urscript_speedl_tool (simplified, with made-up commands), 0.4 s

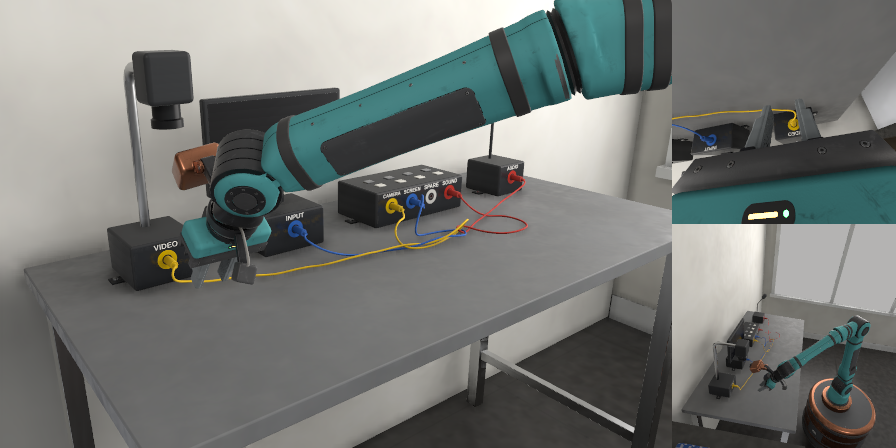R -185 357 816, -36 80 48, -81 0 -59, 31. Camera 1235, 0 32 95, 100 1 0

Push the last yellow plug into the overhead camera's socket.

speedl(in_tool([-0.096, 0.001, -0.052, 0.00, 0.01, -0.01]), a=5)
rq_move(182)
